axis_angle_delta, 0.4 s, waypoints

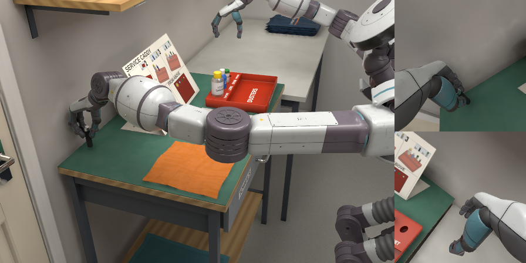R 784 -601 191, 0 0 -100, 100 5 0, 86, tips 22 4 154, 30 111 155, 6 111 154. L 1090 215 70, 9 -1 -100, -99 8 -9, 10, tips 22 -42 153, 30 -75 155, 6 -70 154. Base. Camera 329 1274 799, 27 -81 -51, -95 -30 -3

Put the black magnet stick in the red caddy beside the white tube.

right position: -0.1 0.0 0.1; gripper: 8.7; thumb: 0.0 0.0 0.0; index: 0.0 0.0 0.0; middle: 0.0 0.0 0.0
left position: -4.5 -2.5 5.0; gripper: 0.0; thumb: 0.2 -1.4 -0.4; index: -0.1 1.0 -0.3; middle: 0.0 0.4 -0.2
base: 0.0 0.0 0.0
